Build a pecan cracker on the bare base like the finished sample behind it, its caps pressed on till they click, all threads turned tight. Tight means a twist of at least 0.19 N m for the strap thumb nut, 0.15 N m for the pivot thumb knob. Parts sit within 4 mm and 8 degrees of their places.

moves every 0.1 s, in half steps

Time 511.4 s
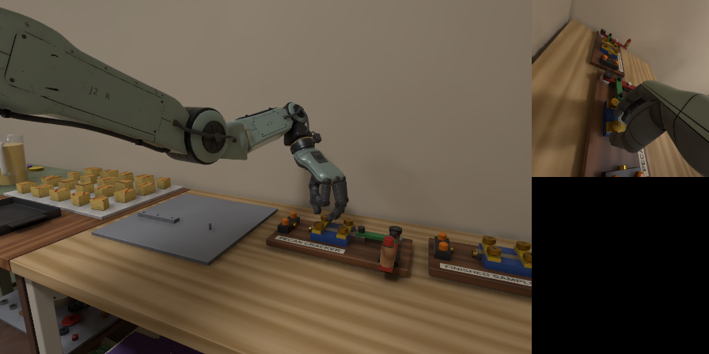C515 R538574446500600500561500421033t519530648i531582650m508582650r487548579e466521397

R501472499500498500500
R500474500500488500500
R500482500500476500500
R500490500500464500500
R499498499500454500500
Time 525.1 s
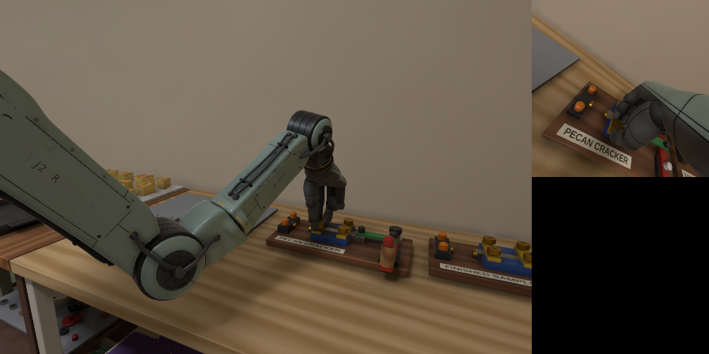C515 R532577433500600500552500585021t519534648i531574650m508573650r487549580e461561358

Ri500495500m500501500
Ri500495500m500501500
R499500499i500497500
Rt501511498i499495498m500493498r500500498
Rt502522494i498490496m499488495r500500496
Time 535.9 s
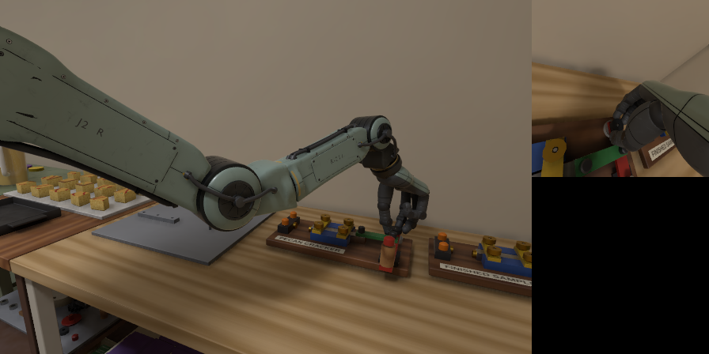C515 R579579430500600500592500540024t519532649i531575650m508574650r487548579e482539367

Rt501507499i499497499m500498499
Rt502519495i499492497m500493496r500501497
Rt503527492i499487496m499489494r500500496
Rt502520494i499489497m499491496
Rm500490496r500500497
Rt502520494r500500497
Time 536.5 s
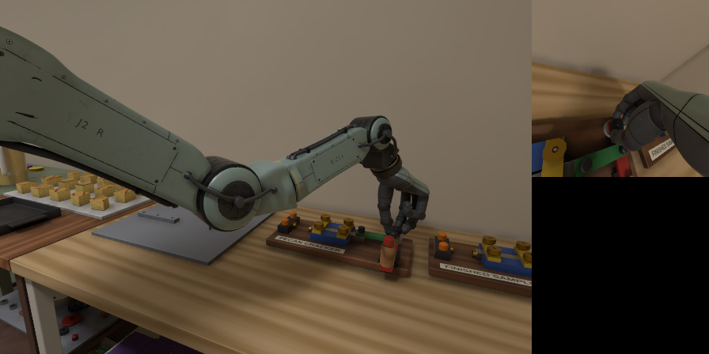C515 R579579430500600500592500540020t519535648i531575650m508573649r487548575e482539367

Rm500491496r500500497
Rr500501497
Rr500501497
hold
R499500501500508500500i498489496r499501497
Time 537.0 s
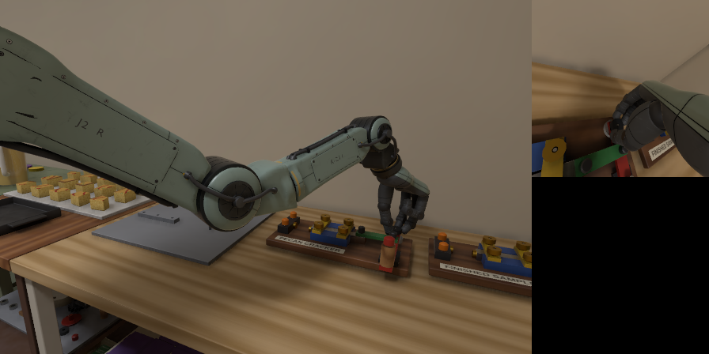C515 R579579430500600500592500540020t519535648i531575650m508573649r487549570e482539367

R499500501500520500500
R499498501500528500500
R499498501500534500500t504520494r500502499
R500498500500536500500t506522494m499489496
R500498500500538500500t508524492i497488496m499487494
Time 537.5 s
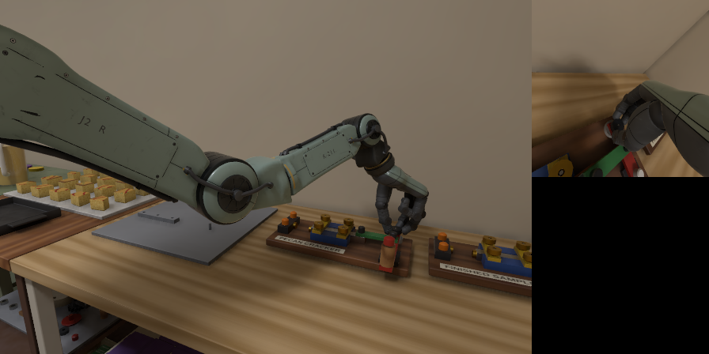C515 R578579430500600500599500514020t516535648i531573649m508574650r486552567e481537371

R500500500500538500500t509527491i497487496m499485494
R500498500500538500500t510529490i497486495m499485493
R500498500500536500500t511529490
R500500500497536500500
R500498500497534500500
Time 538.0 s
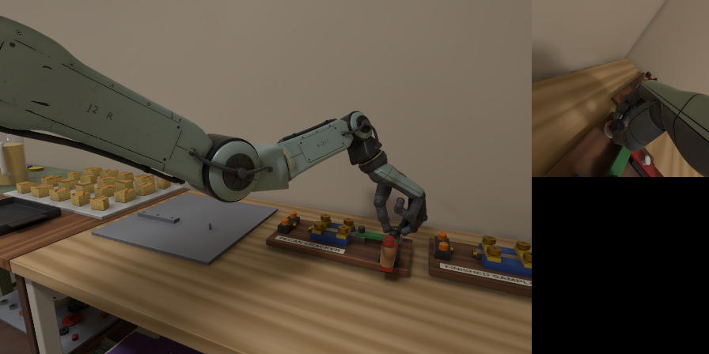C515 R579579430500600500598500479019t514535648i531572649m508574650r486552567e482530377

R499498499500530500500t513529490
R499498499500526500500
R499498499500520500500t516530490i498488496m499483493
R499498499500512500500
Rt518530490
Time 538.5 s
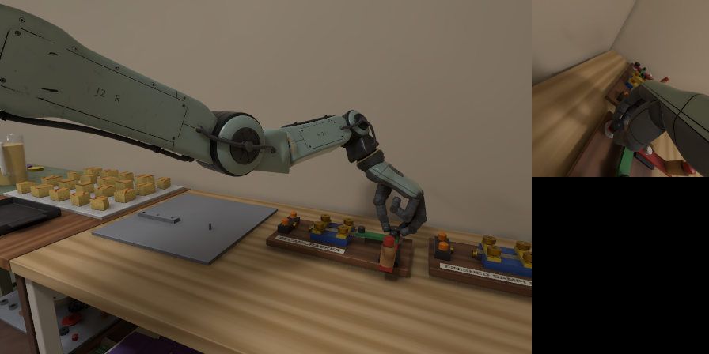C515 R578579430500600500592500461019t512536648i531572649m508575650r486552567e483522381

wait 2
Rt518530489
Rt514523493i497490497m499487495
Rt505508499i499497499m500496499
Rt499500500i500500499m500501500
R500500500t499500500i500501500
Rt500500499m500501500
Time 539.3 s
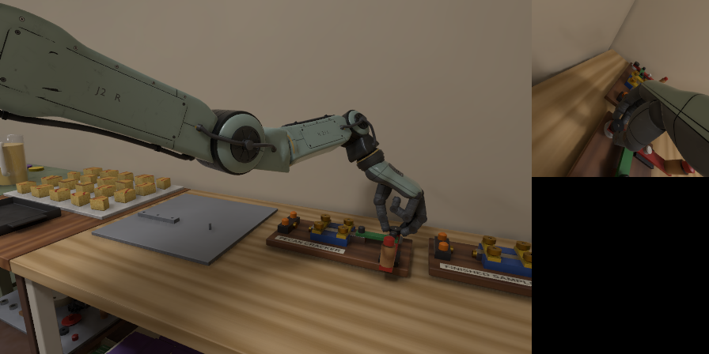C515 R579579430500600500592500460023t513534648i532573649m508576650r486552567e483521382

Rt501500500i500501500m500501500
Rt501498500i500503500m500503500
Rt503494500i500508500m500507499r500498503
Rt504494500i499510500m500507499r500497507
Rt504497500i499506500r500497508
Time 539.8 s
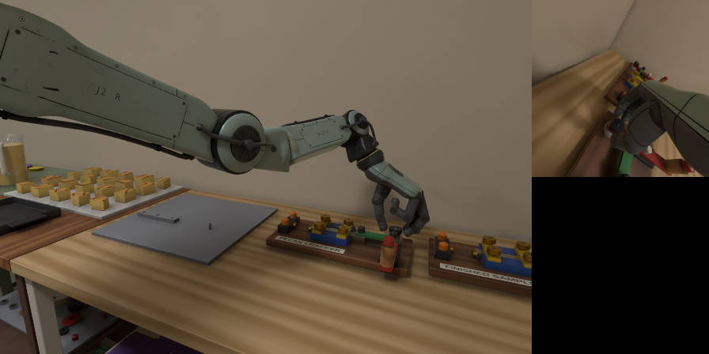C515 R578579430500600500592500460037t516528648i531583650m508584649r486549572e483521382

Rt503499500m500501500r500499507
Rr500500505
hold
Rr500500502
hold
Rt501500500
hold
R500498500m500499500
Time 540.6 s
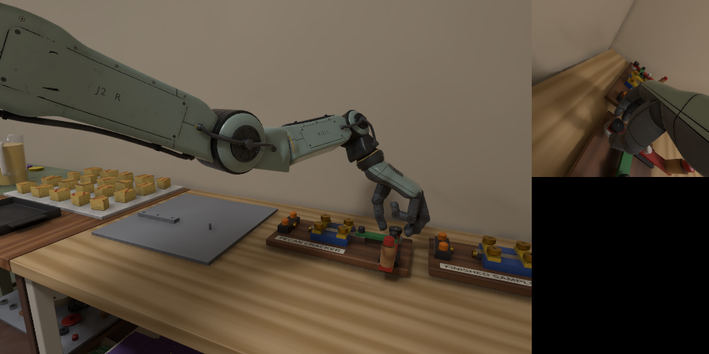C515 R578579430500600500592500460038t519528648i531584650m508584650r486549579e483521382

R500492500i500501500m500501500
R500482500t501507499i499497499m500497499r500500499
R497472500500498500500t500500501i500500501m500499500r500500501
R494466500500494500500t500499501i500501501m500501501r500500501
R486470498500484500500t501509498i500496499m500496499r500500499
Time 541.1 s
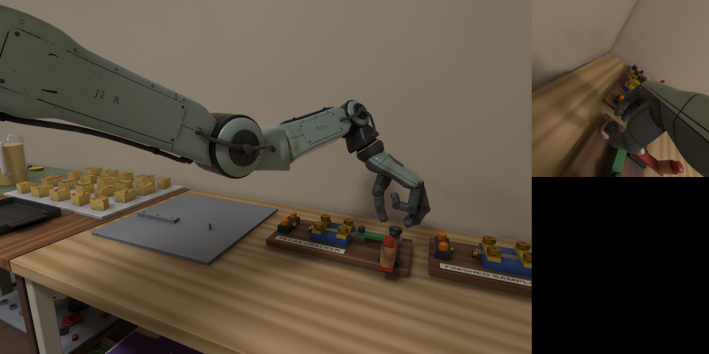C515 R578572430500600500593500463036t519529649i531584650m508583650r486549580e483523381

R479474497500476500500t500501500i500498500m500499500r501500500
R472484495499470501500t500505499i500497499m500498499r500500499
R466492496499464501500t500510498i499494499m500495499r500500497
R462500494500458500500t500497501i500501501m500501501r500500501
R457502493500452500500i500503501
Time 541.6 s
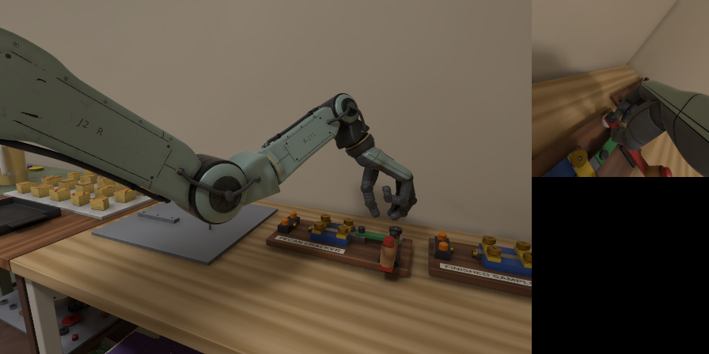C515 R568569429501600500600499497025t520536648i530580650m508580649r487549579e476539374

R452502493501448501500
R450500495501446501500m500501500
R449500493499444501500
R449502493499444501500
R450502495500444503500
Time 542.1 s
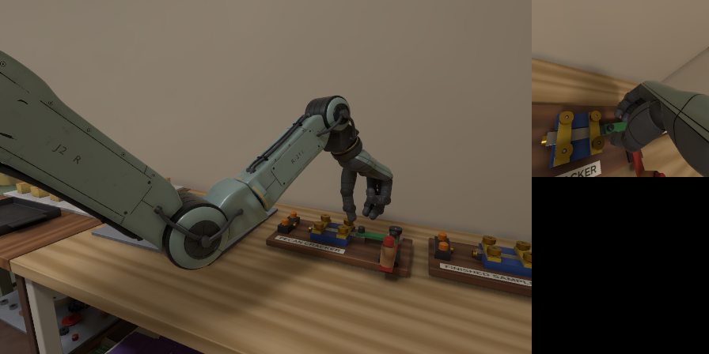C515 R554570427501600499588499548033t520530649i530582650m508582650r487549580e470553364

R453500495500448503500
R457500496501452501500
R467504497500464503500
R480504498500478503500
R490508499500490503500
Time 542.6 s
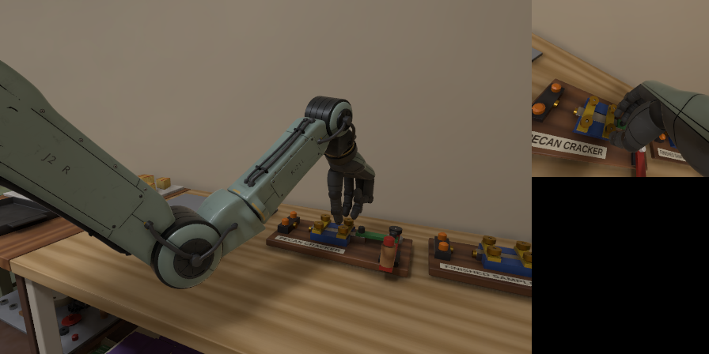C515 R546570426501600500567500574033t520530649i530582650m508582650r487549580e468557359

R497512500
R500510500
R500506500
R500504500
hold
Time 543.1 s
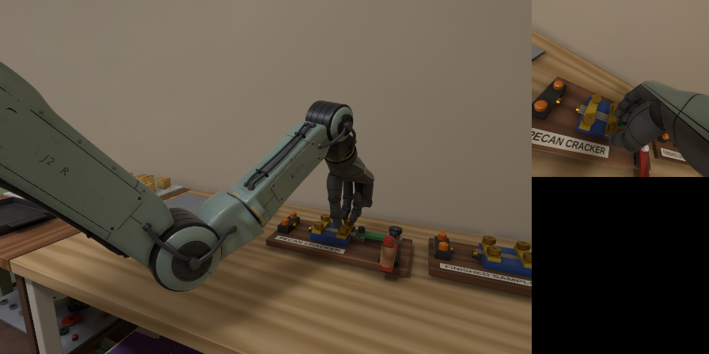C515 R545572426500600500567500575033t520530649i530582650m508582650r487549580e468558358

hold
hold
R500506500
R501512501
R500518500
R500518500
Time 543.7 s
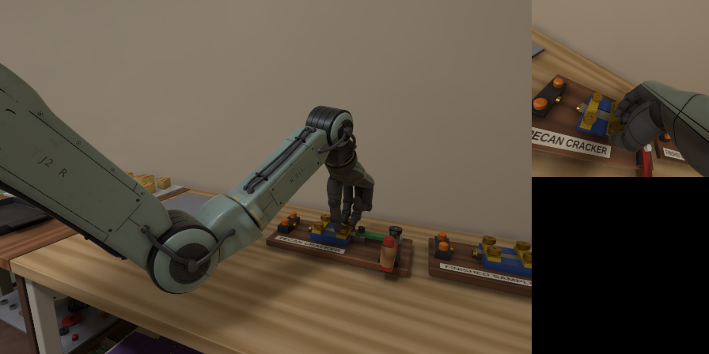C515 R546575426500600500567500575033t520530649i530582650m508582650r487549580e467558358

R500516500
R500510500
hold
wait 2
Rt500505500i500497500m500497500
Rt500506500i500495500m500495500
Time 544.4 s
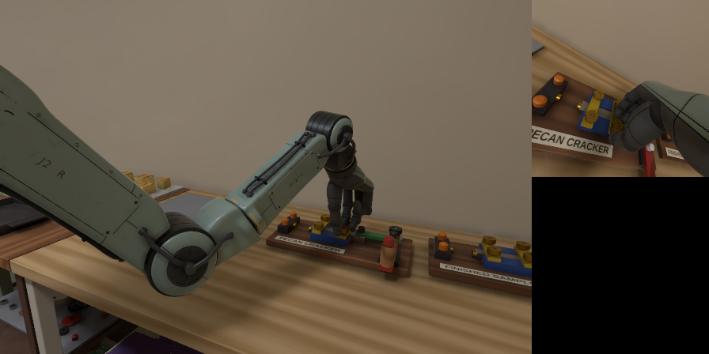C515 R546577426500600500567500575031t520531649i530581650m508581650r487549580e466559357

Rt500506500i500495500m500495500
Rt500505500i500495500m500495500
Rt500505500i500495500m500495500
Rt499500500i500495500m500495500
Ri500495500m500499500
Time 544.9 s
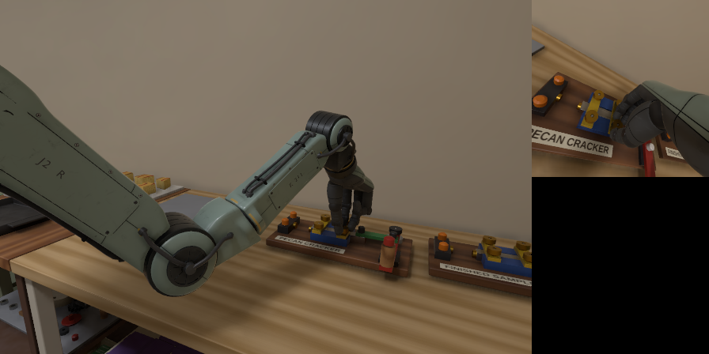C515 R546577426500600500567500575018t520537649i531574650m508574650r487549580e466559357

Rt501513496i499495498m500495498r500500498
Rt502525492i499491497m500491496r500500496
Rt503529490i498490496m499489495
R500500500t502523493i498491497m499491496r500500496
Rt502523492i498490496m499490495r500500497
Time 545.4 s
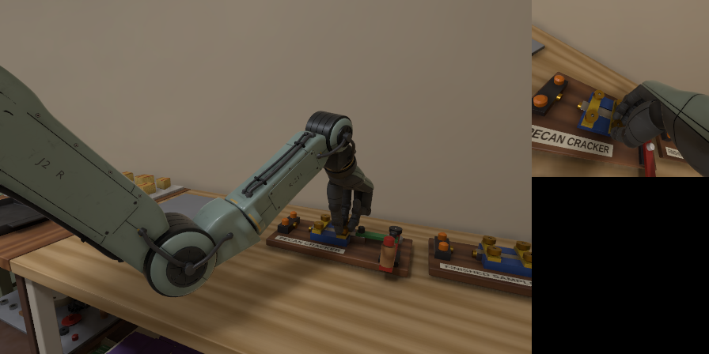C515 R545577426500600500567500575014t520539649i531572650m507572649r487549576e466559357

Rt502526490i498488495m500490495r500500497
Rt503529489i498487495m500488495r500500497
Rt503530488i498486495m500488495r500501497
R501500501500504500500r500501497
R500500503500512500500r500501497
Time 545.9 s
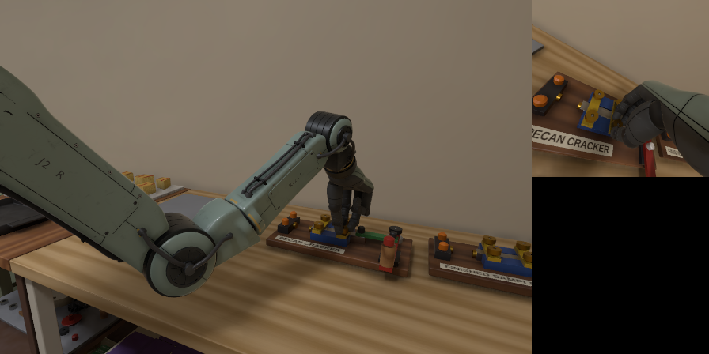C515 R545577426500600500568500574013t520540648i531572650m508572649r487550571e466559357

R500498503501522499500
R501498501501530499500r500501498
R501500501500536500500
R501500501500538500500
R501498501500536500500
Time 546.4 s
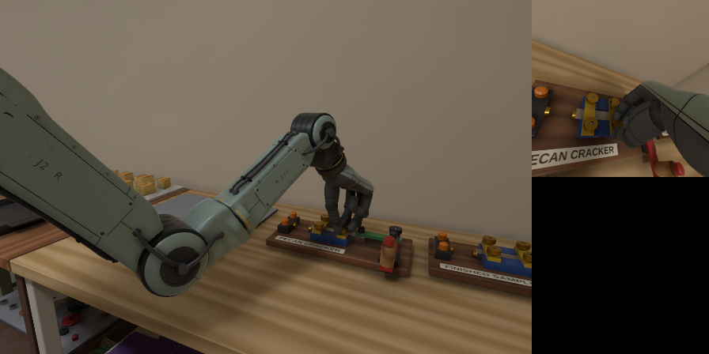C515 R545577426500600501586500552013t517540648i532571649m508572649r487551568e462560359

R501498501499536499500
R501500501499538499500
R503498500500538500500t508529489m499487494r499501499
R503498500500538500500
R503498500500536500500
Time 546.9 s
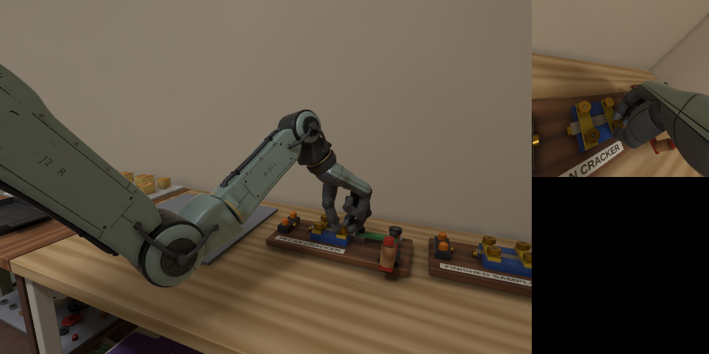C515 R545577426500600500598500520012t516541648i532571649m507573649r486552567e460559364

R503498500500536500500t510529489
R503498500499538499500
R503498500499538499500
R503498500500538500500
R501498499500538500500t512529488
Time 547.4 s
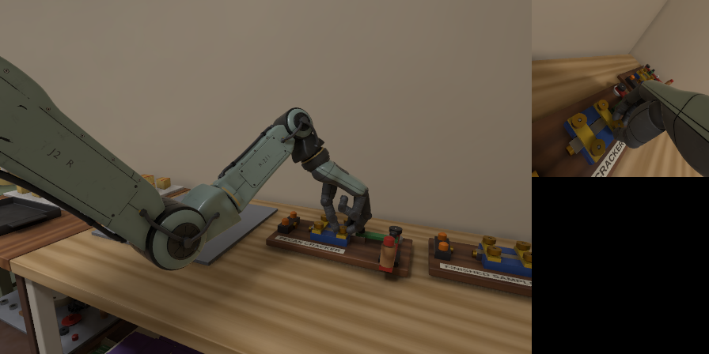C515 R545577427500600501599500486012t515541648i532570649m507573649r486552567e460556370

R503498497500538500500
R503498497499538501500t514529488m500486493
R503498497499538501500
R503498497499536499500
R503498497499534499500
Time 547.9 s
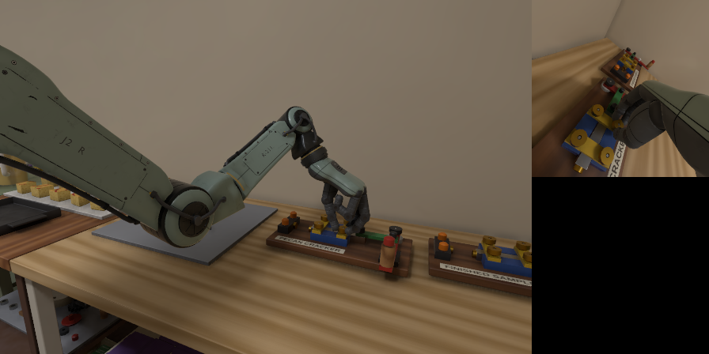C515 R545577427500600500590500457012t515541648i532570649m508573649r486552567e462550376

R503498497500528500500t516529489i496487495m499485493
R501498496500522500500
R501498496500516500500
R501498496499510501500t517530488
hold
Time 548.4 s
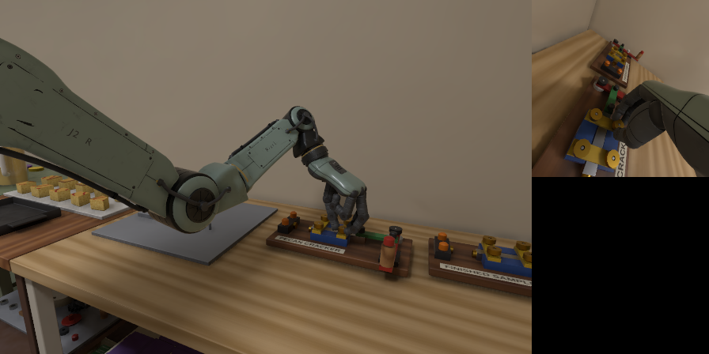C515 R545577427500600500580500440012t515540648i532569649m508574649r486552567e464546380

Rt518530488
hold
R499498499500500500500
Rt519530488
hold
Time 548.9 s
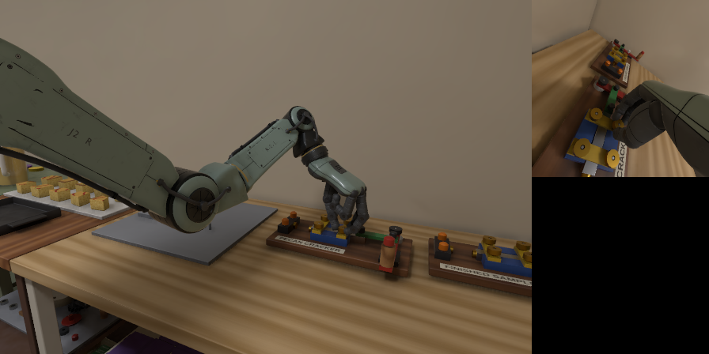C515 R545577427500600500581500441013t516540648i532570649m508574649r486552567e464546380

hold
R500500500500500500500
hold
Rt507527489i496486494m500482492
R493498499t489515494i498490497m500486495
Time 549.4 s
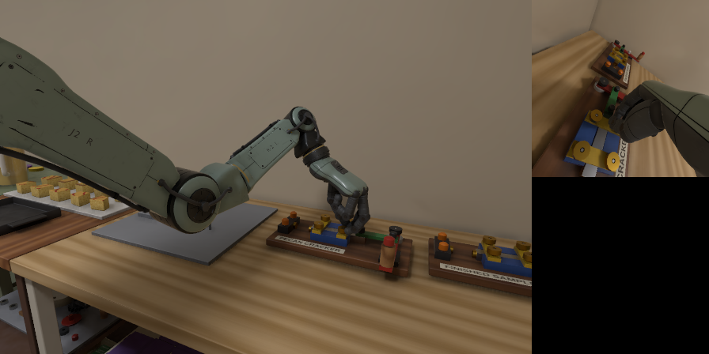C515 R546577427500600500581500442000t535555643i530568648m507571649r486552567e464546379

hold
Rt489512494i499490496
Rt489513493i498488495m499486493
hold
Rt492508496i498491497m500488494r501499501
Rt490493501i500501499m501497497r501498505
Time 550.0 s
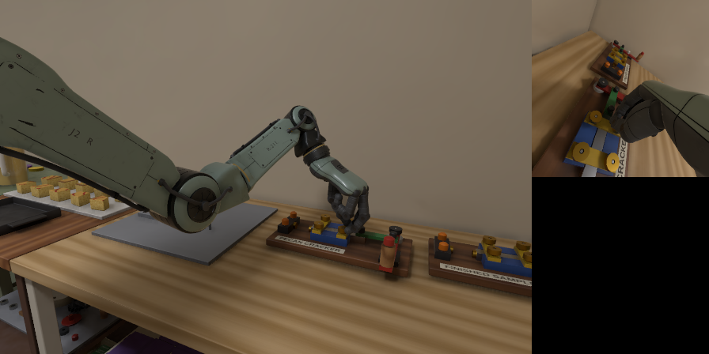C515 R547577427501600500581500441000t534557642i530569649m507571650r486552567e464546379

Rt490476505i501512502m501507500r501496509
Rt489471505i501515502m501511500r500497509
Rt488471506i501511502m500511501r500499507
Rt489482503i500504500m500506501r500501504
Rt495496501m500501500
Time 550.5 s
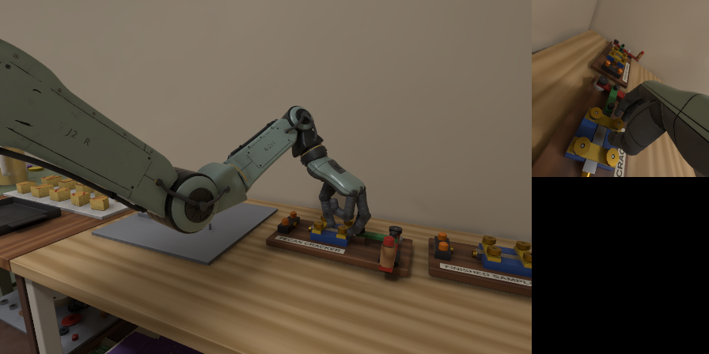C515 R545577427500600500581500441035t522529647i531583651m508582650r487548578e464546380

R503500500t499502500i500499499
Rt501505500
Rm500499500
hold
Rt500501500i500499500
hold
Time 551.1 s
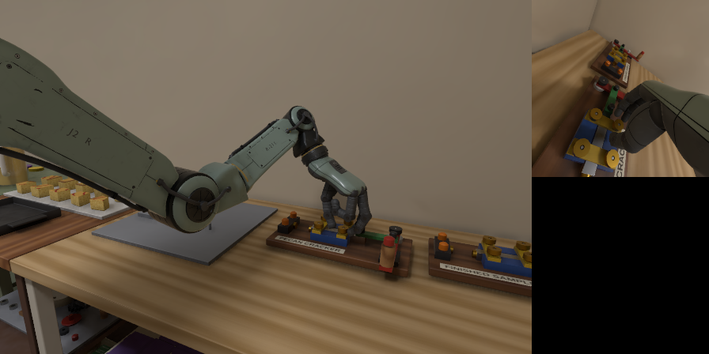C515 R545577427500600500581500441033t519530648i531582650m508582650r487549579e464546380

R499496499500502500500
R500488497500504500500
R501480499500504500500
R501472499
R501472501500492500500
